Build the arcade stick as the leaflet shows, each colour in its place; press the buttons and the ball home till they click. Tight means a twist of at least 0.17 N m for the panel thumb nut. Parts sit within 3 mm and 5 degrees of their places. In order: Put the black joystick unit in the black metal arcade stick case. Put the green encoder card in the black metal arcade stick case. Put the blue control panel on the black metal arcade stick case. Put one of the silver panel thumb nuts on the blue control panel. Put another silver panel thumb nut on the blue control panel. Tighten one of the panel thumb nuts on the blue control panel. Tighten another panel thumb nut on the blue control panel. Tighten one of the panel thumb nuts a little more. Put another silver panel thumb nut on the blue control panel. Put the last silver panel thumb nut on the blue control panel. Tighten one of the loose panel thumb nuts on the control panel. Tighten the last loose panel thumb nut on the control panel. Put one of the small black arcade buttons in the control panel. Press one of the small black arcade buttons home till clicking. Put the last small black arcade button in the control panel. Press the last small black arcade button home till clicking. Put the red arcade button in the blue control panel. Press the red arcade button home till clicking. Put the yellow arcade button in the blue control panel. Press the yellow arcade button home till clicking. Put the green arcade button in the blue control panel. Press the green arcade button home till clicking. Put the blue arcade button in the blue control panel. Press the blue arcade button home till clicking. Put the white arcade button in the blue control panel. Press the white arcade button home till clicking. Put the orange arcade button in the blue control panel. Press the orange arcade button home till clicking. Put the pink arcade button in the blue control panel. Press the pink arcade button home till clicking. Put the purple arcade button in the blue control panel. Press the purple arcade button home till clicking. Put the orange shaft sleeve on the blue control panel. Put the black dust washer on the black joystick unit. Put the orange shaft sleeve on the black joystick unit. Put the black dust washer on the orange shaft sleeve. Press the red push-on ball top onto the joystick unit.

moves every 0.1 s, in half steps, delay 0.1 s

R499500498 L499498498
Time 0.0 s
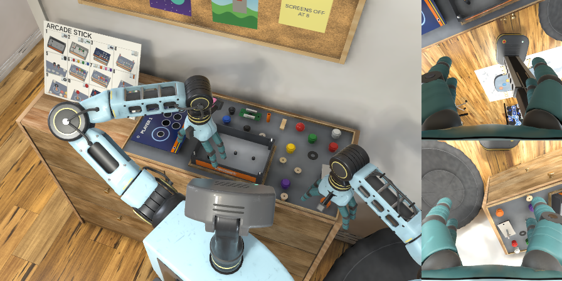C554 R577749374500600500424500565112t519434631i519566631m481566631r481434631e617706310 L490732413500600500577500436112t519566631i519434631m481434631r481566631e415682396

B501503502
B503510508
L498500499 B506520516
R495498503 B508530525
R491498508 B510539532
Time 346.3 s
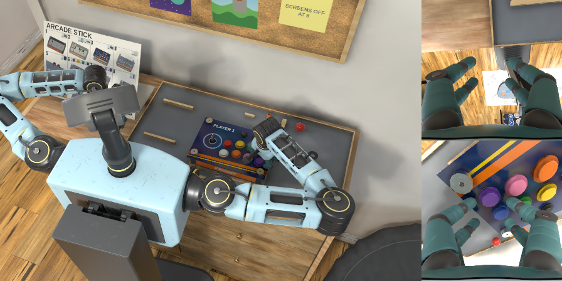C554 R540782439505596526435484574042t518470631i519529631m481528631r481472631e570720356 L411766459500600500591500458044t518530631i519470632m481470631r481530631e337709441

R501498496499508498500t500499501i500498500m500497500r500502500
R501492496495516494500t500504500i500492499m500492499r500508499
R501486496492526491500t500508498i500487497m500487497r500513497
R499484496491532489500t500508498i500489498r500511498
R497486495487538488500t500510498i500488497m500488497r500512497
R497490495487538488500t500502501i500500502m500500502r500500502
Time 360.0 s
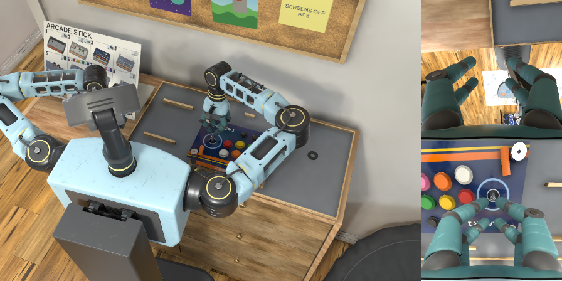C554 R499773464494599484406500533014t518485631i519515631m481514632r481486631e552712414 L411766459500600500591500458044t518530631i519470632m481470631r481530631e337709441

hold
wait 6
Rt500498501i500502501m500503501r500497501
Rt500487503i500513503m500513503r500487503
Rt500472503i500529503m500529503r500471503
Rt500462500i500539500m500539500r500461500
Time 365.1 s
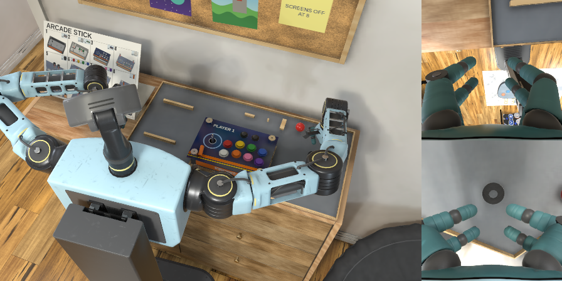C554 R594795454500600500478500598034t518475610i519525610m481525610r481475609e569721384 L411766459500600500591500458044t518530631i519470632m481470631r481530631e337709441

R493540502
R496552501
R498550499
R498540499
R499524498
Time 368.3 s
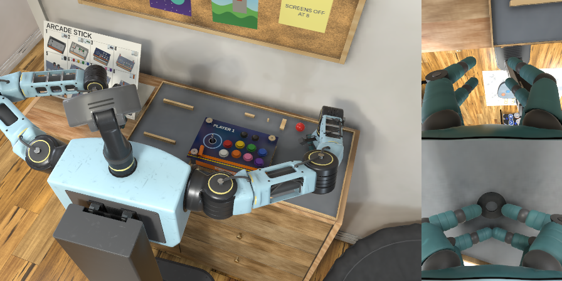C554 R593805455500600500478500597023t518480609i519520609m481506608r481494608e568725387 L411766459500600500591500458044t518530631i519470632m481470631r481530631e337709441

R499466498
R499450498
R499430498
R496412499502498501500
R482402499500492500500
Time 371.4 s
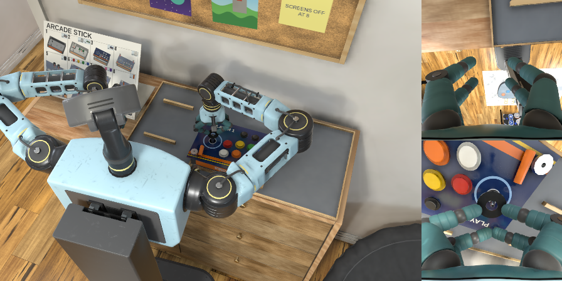C554 R497778463500600501400501491023t518481609i519520609m481506608r481494608e554714412 L411766459500600500591500458044t518530631i519470632m481470631r481530631e337709441

hold
hold
R502500501
R501502504
R501506504
R499510502
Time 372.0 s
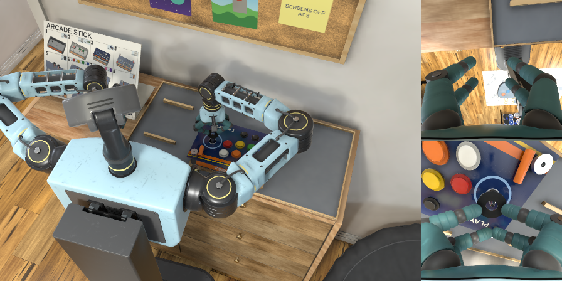C554 R497778464500600500400500491023t518481609i519520609m481506608r481494608e554714412 L411766459500600500591500458044t518530631i519470632m481470631r481530631e337709441

R501514498
R501516496
R501516496
R501516498
R501514498
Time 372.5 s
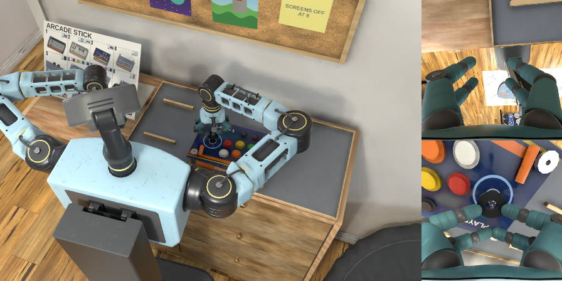C554 R497781464500600500400500491023t518481609i519520609m481506608r481494608e553716413 L411766459500600500591500458044t518530631i519470632m481470631r481530631e337709441

R501514498
R501514498
R501516498
R501516498
R501516496
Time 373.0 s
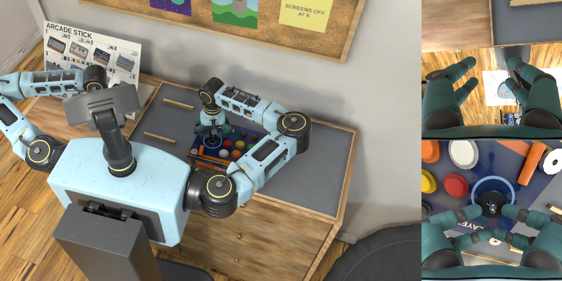C554 R497784464500600500400500491023t518481609i519520609m481506608r481494608e553717413 L411766459500600500591500458044t518530631i519470632m481470631r481530631e337709441

R501516496
R501516496
R501516498
R501514498
R499514498
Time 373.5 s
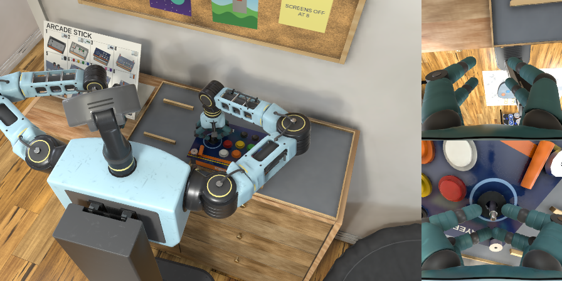C554 R497787464500600500400500491023t518481609i519520609m481506608r481494608e553718413 L411766459500600500591500458044t518530631i519470632m481470631r481530631e337709441

R499510498
hold
R501502498
hold
hold
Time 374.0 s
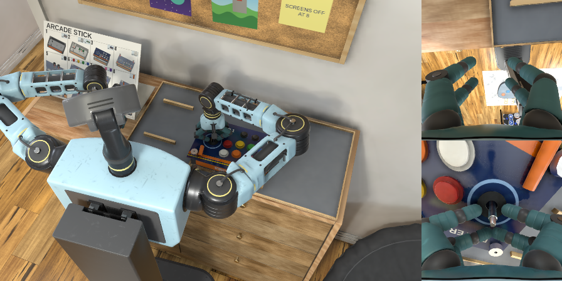C554 R497789464500600500400500491023t518481609i519520609m481506608r481494608e553719413 L411766459500600500591500458044t518530631i519470632m481470631r481530631e337709441

hold
hold
R503500497
hold
R503500497
Re496494501
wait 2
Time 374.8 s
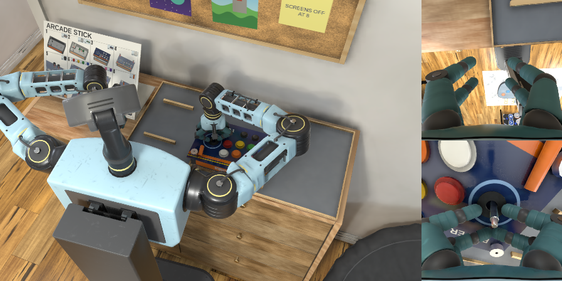C554 R497790464500600500400500491023t518481609i519520609m481506608r481494608e553719413 L411766459500600500591500458044t518530631i519470632m481470631r481530631e337709441

hold
Ri500495498m500498499
Rt500501499i500498499m500499499r500501499
Rt500499500i500501500m500501500r500499500
Rt500497500i500503500m500503500r500497500
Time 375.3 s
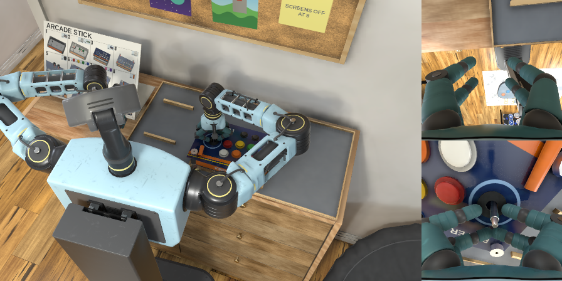C554 R497790464500600500400500491023t518481609i519520610m481507608r481493608e553719413 L411766459500600500591500458044t518530631i519470632m481470631r481530631e337709441

Rt500495500i500505500m500505500r500495500
Rt500493503i500507503m500517502r500483502
Rt500496501i500504501m500516502r500484502
Ri500502500m500513501
Rr500494500
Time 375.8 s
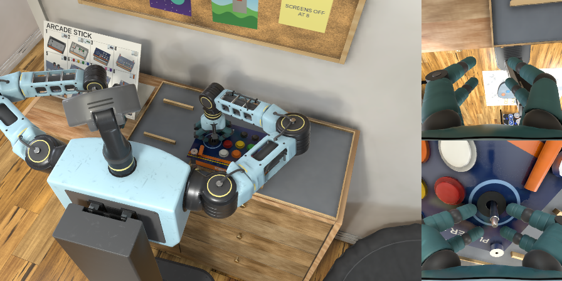C554 R497790464500600500400500491036t518474611i519526611m481522610r481479610e553719413 L411766459500600500591500458044t518530631i519470632m481470631r481530631e337709441

Rm500503500r500497500
hold
hold
R501500496t500501500
R502502494
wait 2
R499500496
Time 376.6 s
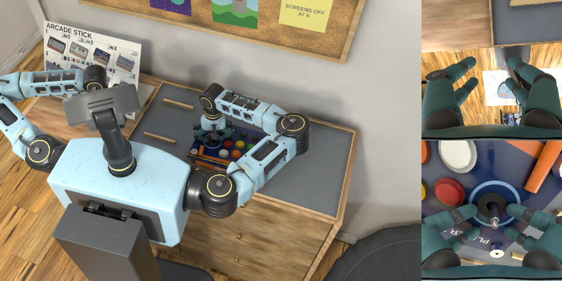C554 R498790464500600500400500491035t518475610i519526610m481526610r481474610e553719413 L411766459500600500591500458044t518530631i519470632m481470631r481530631e337709441

hold
Rt500499500
hold
Rt500503499i500496499m500496499r500504499
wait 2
R501500498t500505500i500494500m500495500r500505500
Rt500505500i500495500m500495500r500505500
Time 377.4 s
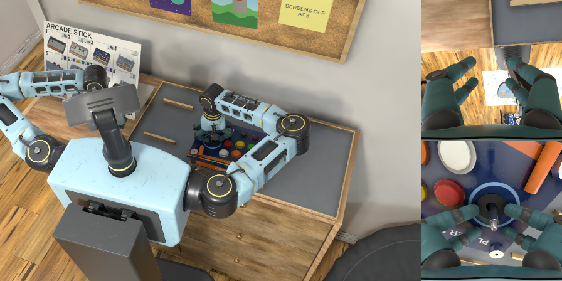C554 R497790464500600500400500491029t518478609i519523609m481522609r481478609e553719413 L411766459500600500591500458044t518530631i519470632m481470631r481530631e337709441

Rt500505500i500495500m500495500r500505500
Rt500501500i500499500m500495500r500505500
R501502498t500500499m500495500r500505500
Ri500499499m500495500r500505500
Rm500495500r500505500
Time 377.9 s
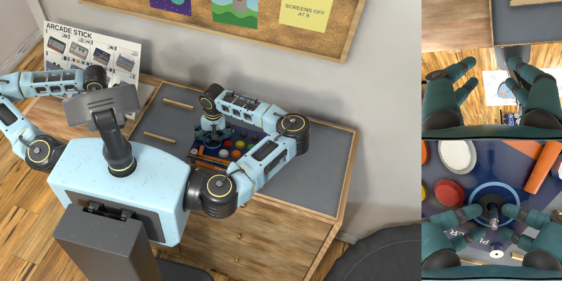C554 R497790464500600500400500491023t518481610i519520610m481515609r481485609e553719413 L411766459500600500591500458044t518530631i519470632m481470631r481530631e337709441

Rm500495500r500505500
Rm500495500r500505500
Rm500495500r500505500
Rm500495500r500505500
Ri500498499m500499499r500501499
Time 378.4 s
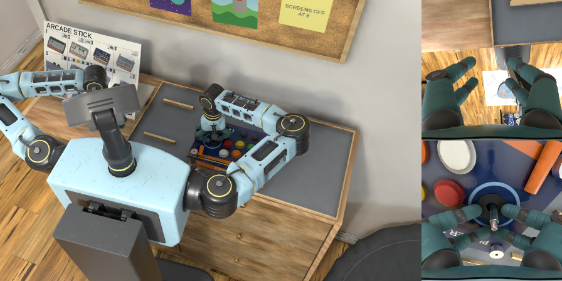C554 R497790464500600500400500491023t518480609i519520609m481508609r481492609e553719413 L411766459500600500591500458044t518530631i519470632m481470631r481530631e337709441

Rt500503499i500496498m500498498r500502498
R501502496i500495498m500498497r500502497
Rr500503497
hold
hold
Rm500498499r500502499
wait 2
R500494500
R498486501
R498466501
R498446501
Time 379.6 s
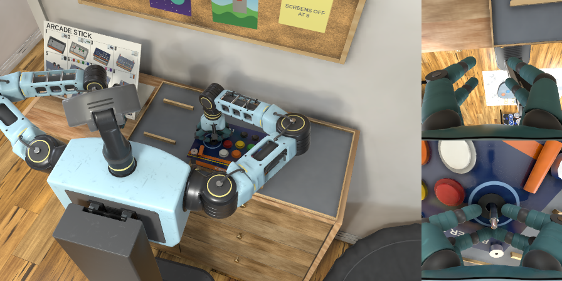C554 R497789464500600500400500491023t518480609i519520609m481507608r481494608e553719413 L411766459500600500591500458044t518530631i519470632m481470631r481530631e337709441

R503436503501504498500
R510438509501512498500
R524456517500524500500
R537476530500538500500
R546492536500546500500
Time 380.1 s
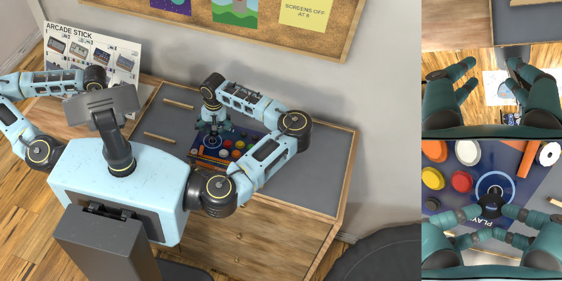C554 R499779466500600501400500498023t518480609i519519609m481507608r481494608e553715412 L411766459500600500591500458044t518530631i519470632m481470631r481530631e337709441

R548502541500550500500
R547516539500548500500e497502503
R542530535502544501500
R531546524502530499500
R519556512502518499500
